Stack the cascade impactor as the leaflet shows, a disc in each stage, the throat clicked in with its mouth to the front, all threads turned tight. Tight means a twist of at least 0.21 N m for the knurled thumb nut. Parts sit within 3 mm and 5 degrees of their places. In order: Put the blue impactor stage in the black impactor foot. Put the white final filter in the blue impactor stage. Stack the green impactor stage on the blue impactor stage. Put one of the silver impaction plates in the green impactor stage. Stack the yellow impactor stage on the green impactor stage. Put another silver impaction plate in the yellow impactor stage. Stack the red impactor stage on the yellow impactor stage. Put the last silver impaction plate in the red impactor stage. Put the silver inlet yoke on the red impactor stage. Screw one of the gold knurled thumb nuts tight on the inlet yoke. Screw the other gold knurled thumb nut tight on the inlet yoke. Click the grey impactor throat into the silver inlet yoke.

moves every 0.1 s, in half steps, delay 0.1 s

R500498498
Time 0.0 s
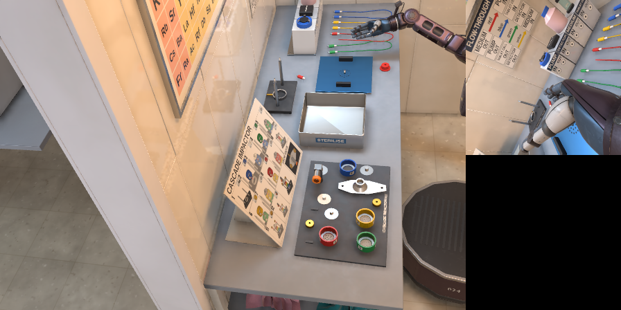C547 R586802685423491437438536570080t513490603i518589604m503590605r489590602l476588586e683819654

Rm500499500
Ri498500500m500484499r500491501l500498501
R500500498i496500500m500463488r500464495l502480506
Ri496500500m501452468r502446473l505455497
Ri497500500m502463463r502455456l506448474
Rm502483472l504465460
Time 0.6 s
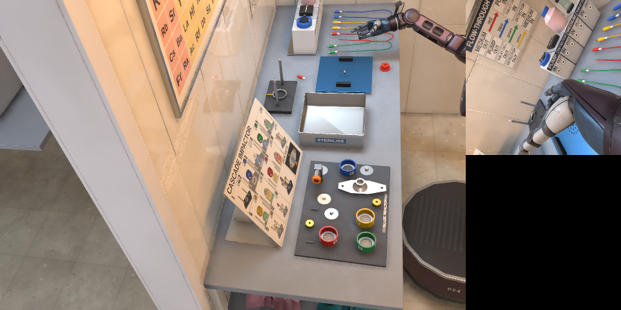C547 R586802685423491437438536570065t513490603i514589604m504546586r490544589l479556590e683819654

Rr501496480
Rm500498494l500499487
Rt500501500i500499500m500500496r500501495l500501495
R497494482500500498500t500505501i500496501
R492486459499498496500i500494501
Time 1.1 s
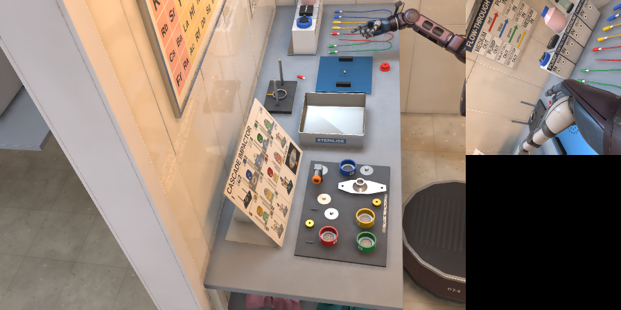C547 R586802685423491437438536570059t513490603i513588604m505536563r492534557l482532551e683819654

R487478431500496492500t500509502i500491502m500500499
R481472410502494487500t500522502i500478502m500500498r500500498l501500498
R478468394501492484500t500509501i500491501m500500499r500500499l501500500
R476468384501492482500t501519500i501481500m500500498r500500498l500500498
R476472382505492481500t500490498i500511498m500500501r500500501l500500501
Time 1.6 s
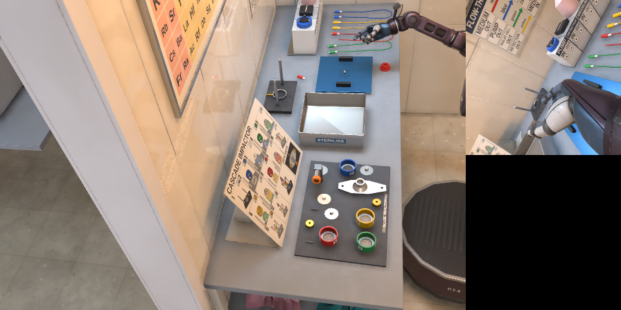C547 R583797668425498434439541568033t513508606i513569607m505537561r492534554l482533549e687816656

R476474382506492480500i499512499e462490515
R475476380508490480500e442494515
R476478382510490480500
R474480383514488479500t500498500
R473482381517486481500e404464522
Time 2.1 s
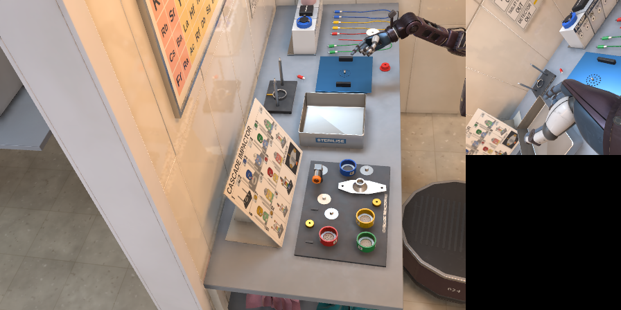C547 R576791635431517429443548567048t513498604i512581606m505537562r492534555l482533550e676813660

R475486379519484480500e399446525
R477492380521482482500e393440518
R477496380525480483500e383438504
R475502380526480487500e384418499
R475510380529478491500e389400492
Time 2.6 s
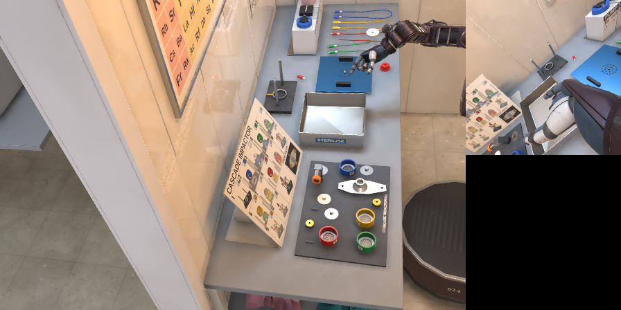C547 R571790605446540426440544567048t513498604i512581606m505537562r492534555l482533550e649801663

R478520382531478492500e390394480
R478532384532478496500e395408461
R479542388532478498500e401430441
R478552392533476500500e412448431
R477564399531476504500e420458419
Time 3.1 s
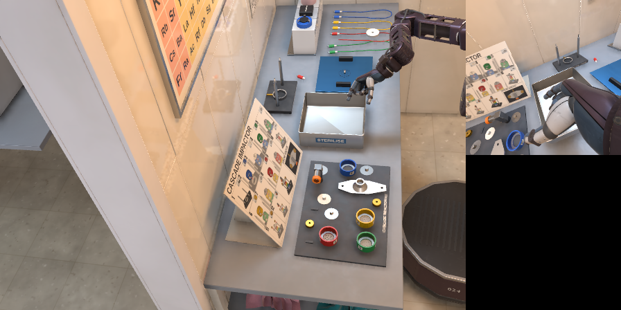C547 R565798576461561431429528565048t513498604i512581606m505537562r492534555l482533550e621779655

R476576407530478509500e434490419
R476582415527482511500e448524418
R476584425522484510500e461538424
R476582435518484511500e473540432
R478572449514488510500
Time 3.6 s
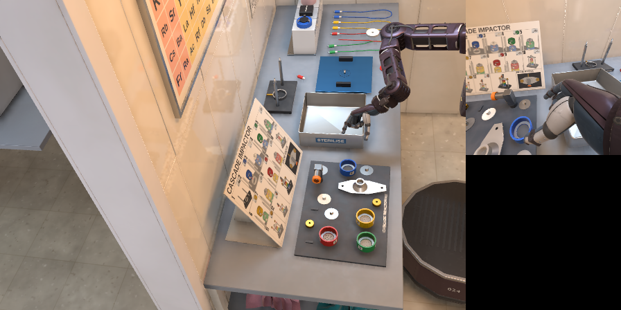C547 R559818555466574441418507557048t513498604i512581606m505537562r492534555l482533550e605778635

R483558463510492508500
R492536477505496503500
R498518490502498502500
hold
hold
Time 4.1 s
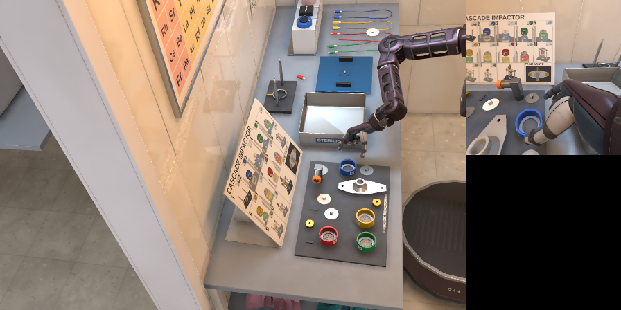C547 R556828549466576444415500552048t513498604i512581606m505537562r492534555l482533550e603785626

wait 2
R501502496
R498514490
R492530481
R489542476e497522472
R489546474
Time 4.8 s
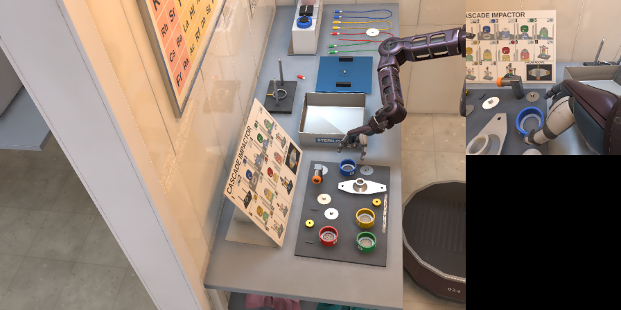C547 R555830548466576444415500552048t513498604i512581606m505537562r492534555l482533550e603787624

R492538479
R493526485
R497512493
hold
hold
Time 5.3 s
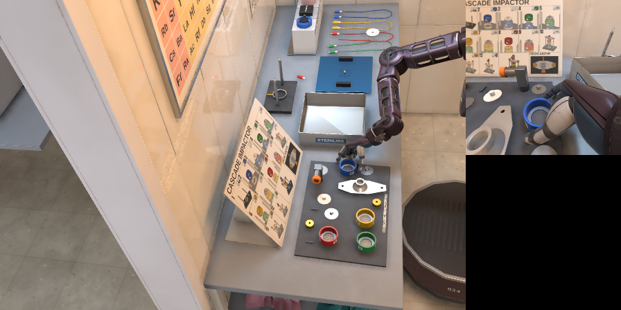C547 R553839543466576444415500552048t513498604i512581606m505537562r492534555l482533550e603792619

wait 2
Rt500505500i501496500
hold
Rt500505500i500497500
Rt500504500i500497500
Rt500504500i500497500
Rt500504500
Rt500504500i500497500
Rt499500500i500497500
Ri499500500
Rt500507500i500494500m500500499r500500499l500500499
Rt501515499i501487499m500500497r500500497l500500498
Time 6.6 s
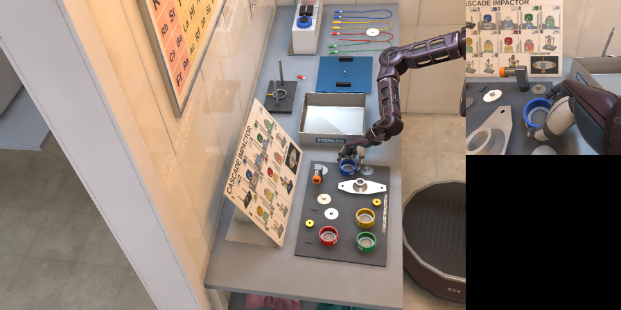C547 R553840543466576444415500552037t512505605i513574606m505537562r492534555l482533550e603792619

Rt501519499i501482499l501500498
R502486500t501518498m500500497l501500498
R502460500500504500500t501520497i501481498m500500497r500500498l501501498
R500434512500508500500r500500498e490460512
R502416532500512500500t501519498m500500497r500500498l500500498e491444526
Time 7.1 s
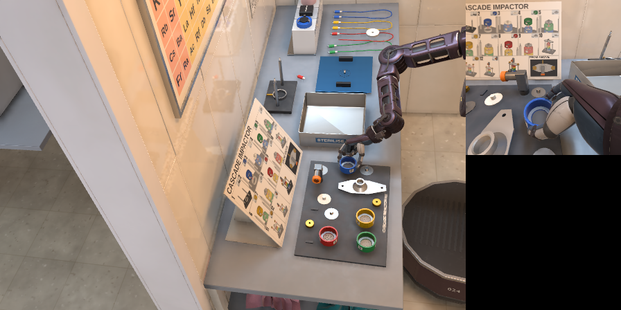C547 R553836543465576445415500553034t512508605i512573606m505537558r492534552l483533547e603791619

R503414557500512500500r500500498l500500498
R505424579500510500500
R506438597500510500500m500500498r500500498l500500498e526454583
R510452606500510500500e533438587
R514464609500510500500e543442590
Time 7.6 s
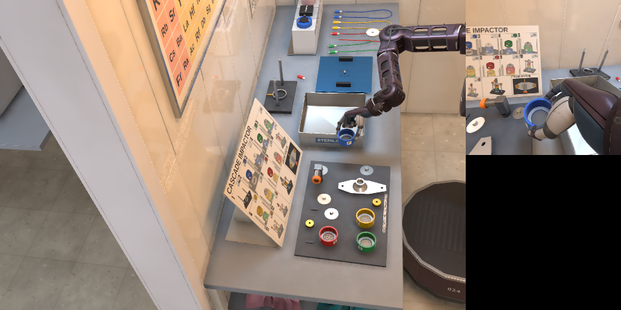C547 R553816561460576448421500562034t512508605i512572605m505537555r492534549l482533544e604778632

R517472611502510500500m500501498r500501499l500501499e552458584
R520480614502514500500e563476584
R521486614500516500500e570486578
R525492613500518500500e575490573
R527494611500520500500r500501499l500501500e575488563
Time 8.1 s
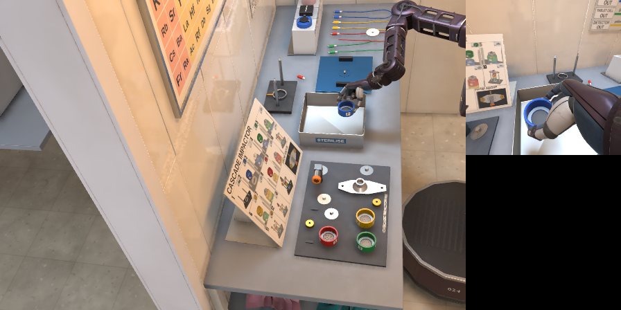C547 R557811588455575453428500569035t512508605i512572605m505538553r492535548l482534543e618769654

R529498609502522498500
R531500610502524498500
R533504610500528500500e582498548
R537506609500530500500
R538506607502532500500
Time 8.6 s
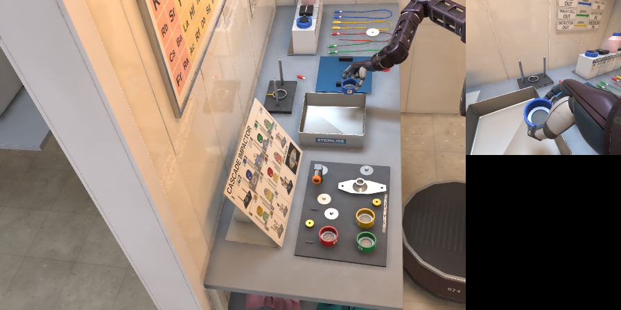C547 R564811617447576462443500582035t512508605i512572605m505538552r492535547l482535543e638767669

R538506605502532500500
R540506606500534500500e575496522
R540504606500534500500
R542504606502534500500
R544506604502536500500
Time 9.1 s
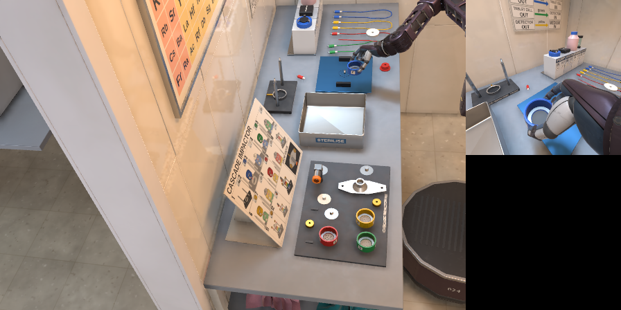C547 R575812648438576481471500596035t512508605i512572605m505538552r492535547l482535543e658767676

R544504604500536500500
R544500604500536500500
R544498606500534500500
R544496604502534500500
R541494596502530500500
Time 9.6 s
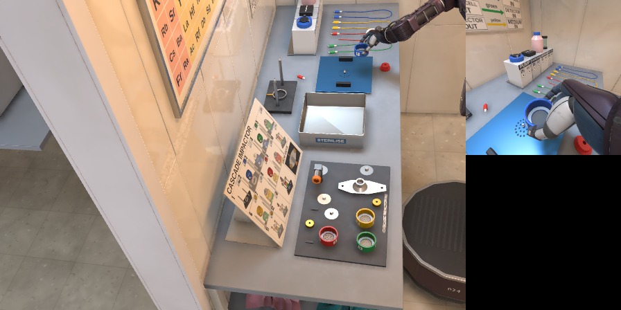C547 R585813673435576498498501600035t512508605i512572605m505538552r492535547l482535543e674768677

R535492587502526500500
R530492572500522500500
R522492553500516500500
R515494534500510500500
hold
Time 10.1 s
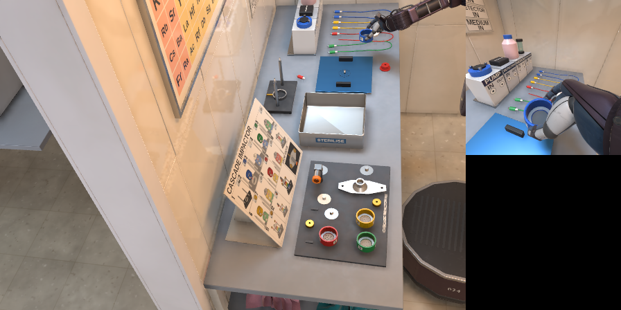C547 R593812695436576513520501598035t512508605i512572605m505538552r492535547l482535543e682767677

R500498502502502500500
R500498498
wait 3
R499498496
hold
R499498496
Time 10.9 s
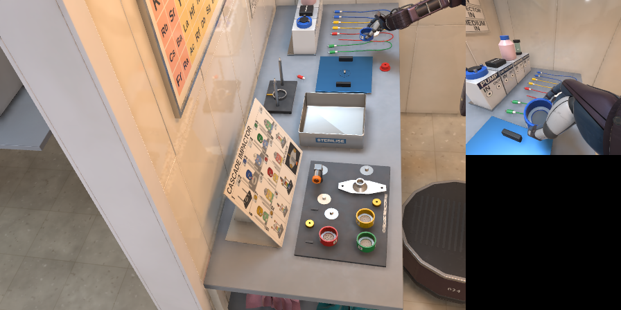C547 R594812697436576514522500598035t512508605i512572605m505538552r492535547l482535543e682767677

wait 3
B500500507
B501500518
B502500531
B502501543
B503501554
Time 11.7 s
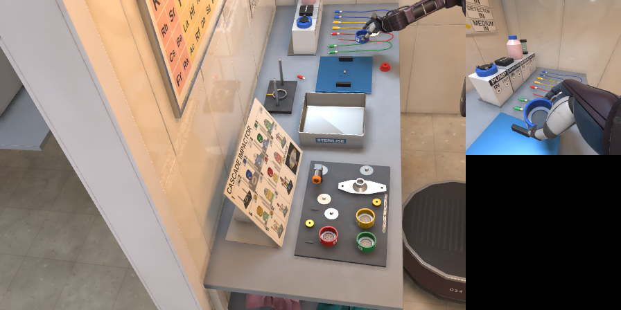C547 R587812692436576511517500599035t512508605i512572605m505538552r492535547l482535543e676767677

Rt500519497i502481498r499501500 B503501564
B503501569
B504502574
B504502578
B504501579
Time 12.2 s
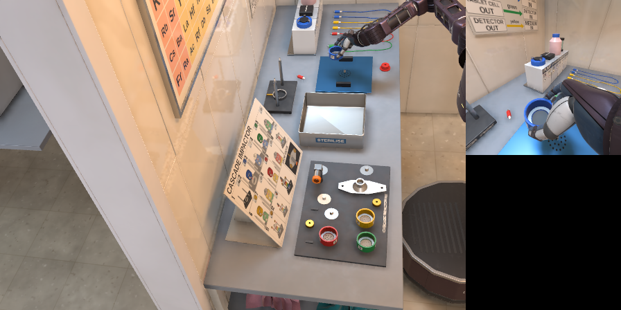C547 R559812671435576498496500600035t511508604i513572605m505538552r491536547l482535543e645767673

B504501576
B504501573
R502498498 B503501565
Rt503519498 B503501556
B502501546
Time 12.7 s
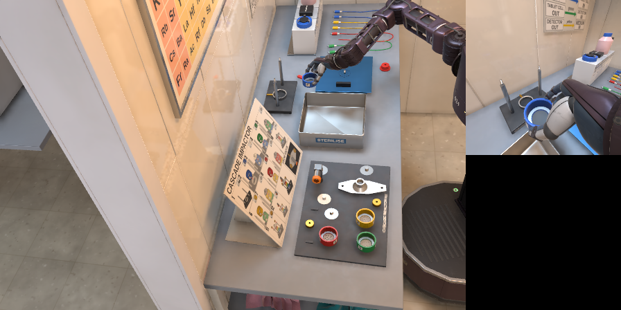C547 R527812630439576478466500594035t511508604i513572605m505538552r491536547l482535543e612767661

B502501534
B501500522
B500500509
hold
hold
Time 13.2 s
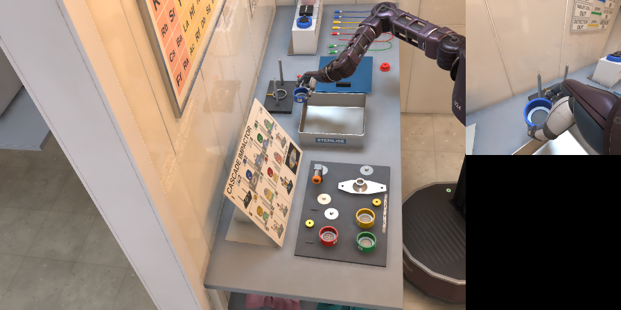C547 R519812613441576472456500590035t512507604i513572605m505538552r491536547l482535543e600767653

hold
hold
R492504522500506500500
R481508548500512500500
R469516575500518500500
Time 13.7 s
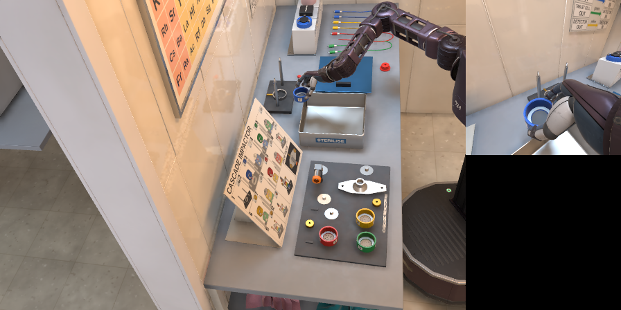C547 R519812615441576472457500590035t512507604i513572605m505538552r491536547l482535543e601767653

R464522588500520500500
R465526596500522500500
R466526598500524502500
R468524589500522502500
R471522573502518502500
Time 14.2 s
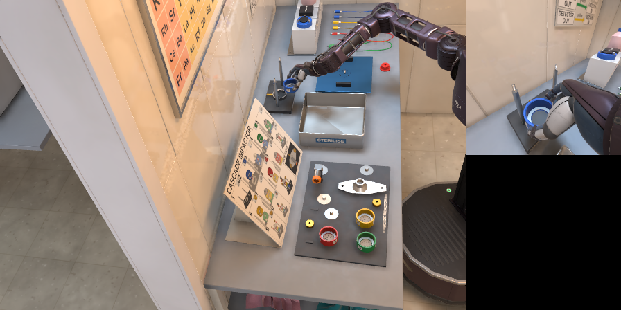C547 R510818638437576483474500597035t512507604i513572605m505538552r491536547l482535543e601768653

R472524546502514500500
R473522521500510500500
R485514505500506500500
hold
R502498498
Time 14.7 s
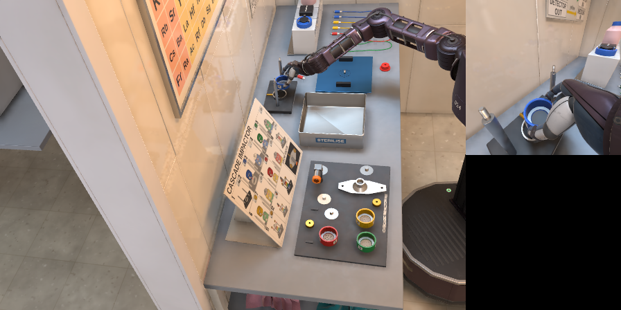C547 R502824649436576490485500599035t512507604i513572605m505538552r491536547l482535543e596771650

hold
hold
R491514498
R481530497500500498500e476506480
R479538496
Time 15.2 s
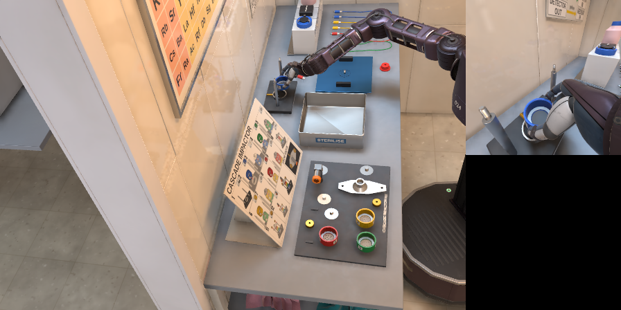C547 R502825649435576490485500599035t512507604i513572605m505538552r491536547l482535543e595771649

R485536497
R493530497
R500520498
R502508500500500500500
hold
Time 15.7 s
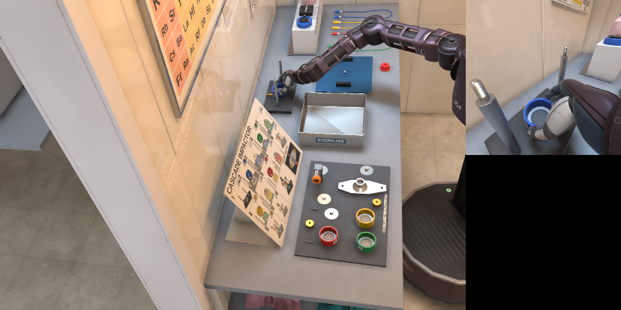C547 R498834649436576490485500599035t512507604i513572605m505538552r491536547l482535543e590774644

R502500498
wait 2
R502500498500502500500t500510500i500491500
R502498498t499500500i499500500
R508488499t500498500i500502500
R514478501t500496500i500504500
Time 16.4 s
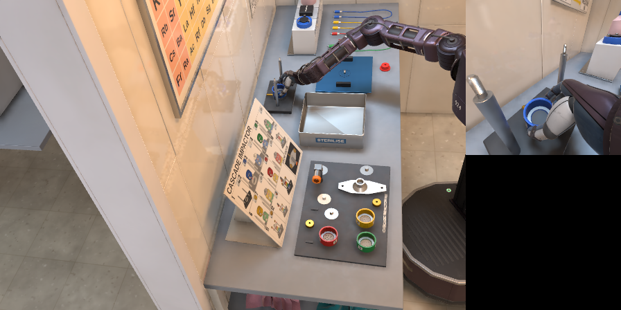C547 R498834648436576490486501599036t512507604i513573606m505538552r491536547l482535543e590774644

R523464504t501490500i501509500m500499502r500500501l500500501
R527460503i500508500m500500505r500500503l501498503
R518472501t500494500i500504500m500500505r500499504l500499503
R508488499t500499500m500500505r500498506l501498504
Rt500501500m500500505l500499503
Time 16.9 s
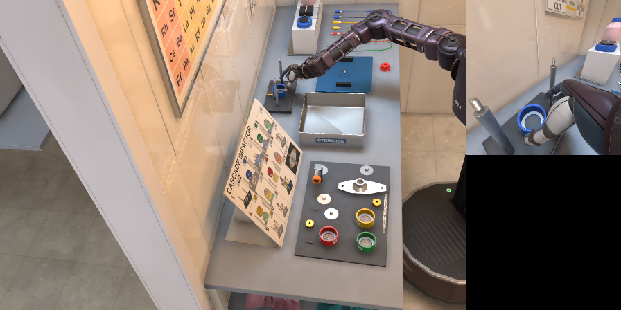C547 R503827649436576490486501599051t513496604i513582605m505537556r491536550l482534545e595771649

Rm500499504l501499503
Rm500499503r500500502
R504494499500496498500t500511500i500489500l500500502
R510486498501490496500t500512500m500500501l500500501
R515480491501480494500t500511500i500490500
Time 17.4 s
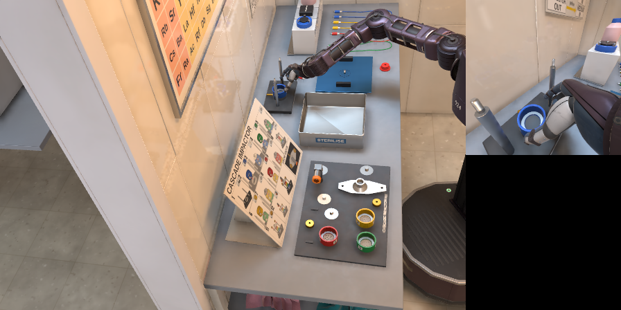C547 R503827649437577490485501599046t513499605i513579606m505536562r491534555l482533549e595771649

R520478478502470491500t500510500i500491500
R522480463502464491500t500510500i500489500
R525482448504462489500t500509500i500489500
R527484436504462489500t500508500
R527486426506460489500t500501499i500495499
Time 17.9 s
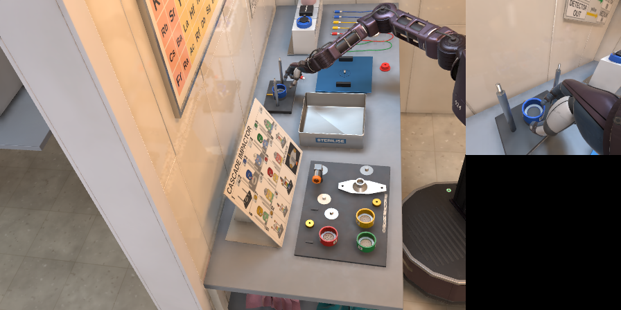C547 R508822642447581477461500592020t513516605i513562606m505537562r491534555l482533550e602768654

R527488418506460491500t501507498i501489497m500500498r500500499l501500499
R528488413506460491500t500501499i500496499m499500500r500499500l501500500
R528488409506462491500t501508499i501492498m500500499r500500499l500500499
R525490408507462493500t501512497i502490497m500500497r500500498l500500498
R525490406507462493500t499499501i499505501m500500501r500500501l500500501
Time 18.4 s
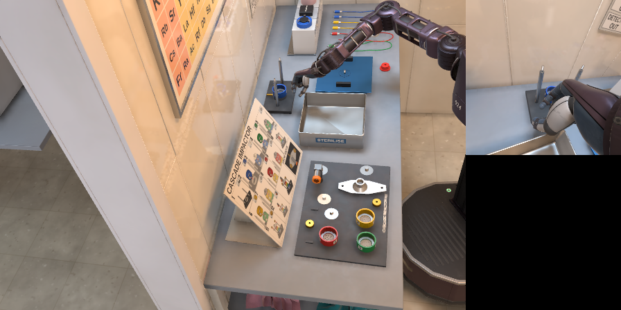C547 R516819621464587467432500573009t513522603i513552604m505536562r491534555l482533550e603767655

R525490404507460493500e480494490
R524490402509460492500t499492502m500500502e473492487
R523492404509462494500m500500501
R522492402509460496500
R521490405507460497500
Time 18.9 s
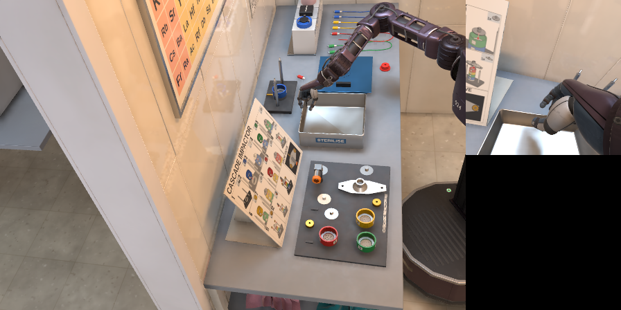C547 R522817597481591464412500547012t513522604i513557605m505536562r491534556l482533550e598766651

R519490405509460496500
R517492405509462496500
R515492406510462498500e453492458
R513494406510462498500e455490458
R511494406510460500500e454490452
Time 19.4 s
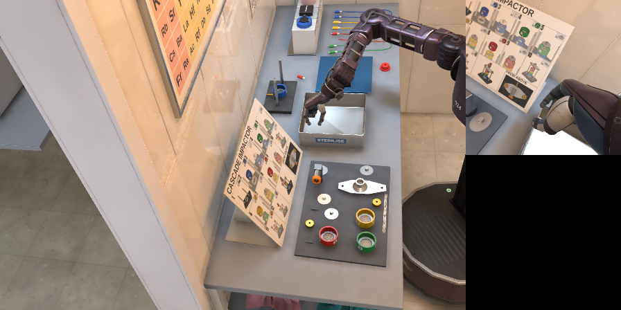C547 R527816573496595468401500514013t513521604i513557605m505536563r491534556l482533550e587766642

R511496406510460500500
R509496407510462500500
R507498407511462502500
R503498408511462504500
R501502408509462504500
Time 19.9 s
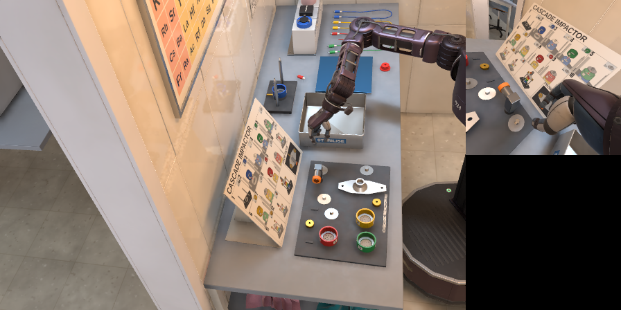C547 R530815550505597478402500479013t513521604i513557605m505536563r491534556l482533550e575764628

R501504410509462504500
R500508413509462504500
R499512419511462506500
R498518423509462506500
R497524429510462508500e483500434
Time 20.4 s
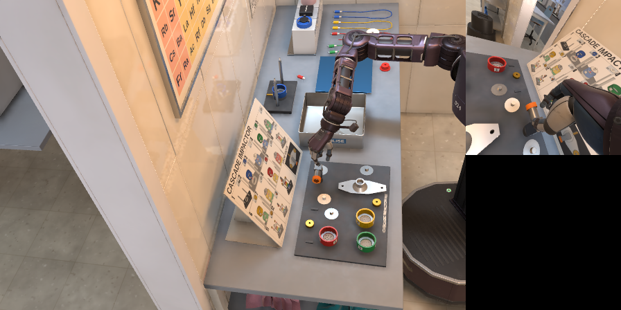C547 R530816530508599488413501451013t513521604i513557605m505536563r491534556l482533550e567764609

R496530438508462509500e487500439
R497532452508464509500
R498534466506468509500
R500532480505474507500
R502530491503480506500
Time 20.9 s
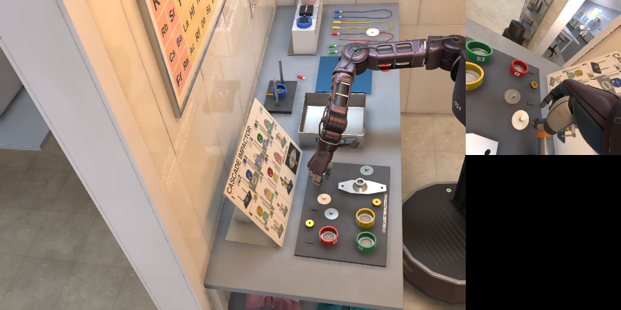C547 R528825514503600498436500423013t513521604i513557605m505536563r491534556l482533550e564766595

R503520495501488504500
R502510500500494502500
R502502500
hold
hold
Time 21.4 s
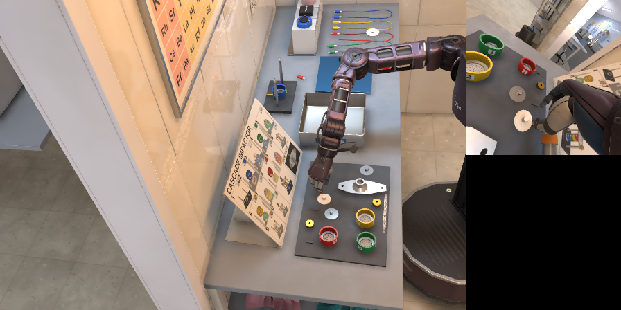C547 R528829513500600500444500417013t513521604i513557605m505536563r491534556l482533550e564769593

R502518500
R502538500
R502552500
R502552500
R502544500
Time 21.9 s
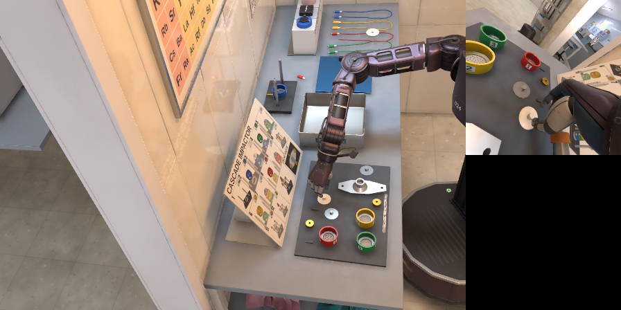C547 R528837513500600500444500417013t513521604i513557605m505536563r491534556l482533550e565773592

R502530500
R502516500
hold
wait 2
Rt500505500i500496500
hold
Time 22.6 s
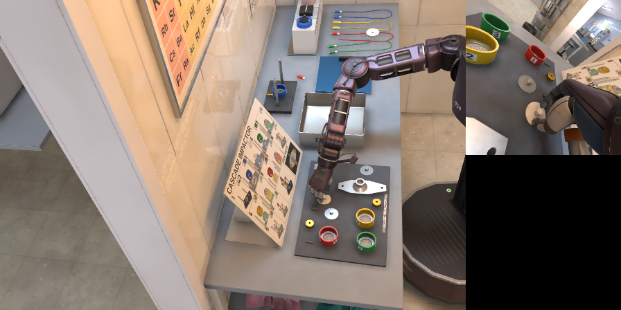C547 R528843513500600500444500417013t513521604i513557605m505536563r491534556l482533550e565777591

Ri500496500
Rt500504500i500495500
Rt500503500
Rt500503500i501495500
Rt500504500i501495500
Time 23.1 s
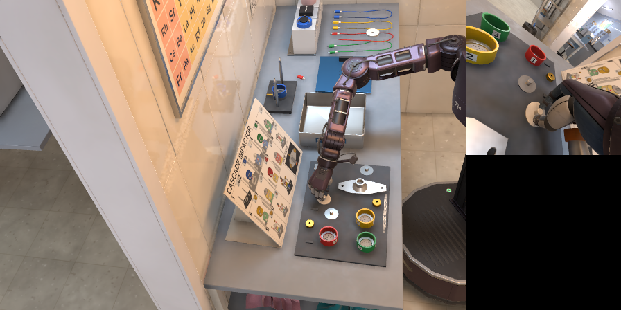C547 R528843513500600500444500417004t513527604i513551605m505536563r491534556l482533550e565777591

Rt500501500i500498500
Rt501506498i501494497m500500499r500500499l500500499
Rt501511496i502488495m500500497r500500497l501500498
Rt501515495i502486494
Ri502487495m500500497l501500498
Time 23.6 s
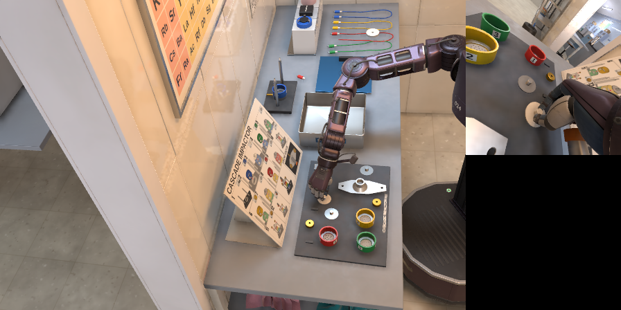C547 R528843513500600500444500417002t513528604i513549605m505536562r491534555l482533550e565777591

R504488497500502500500m500500497r500500498l501500498
R504468497500508500500t502514495r500500498e496476501
R512450498500518500500t502511496i502489496m500500497r500500498l500500498
R524440496500528500500t502507498i501493498r500500498l500500498
R539438501502536500500t502506498i501494498m500500497r500500498
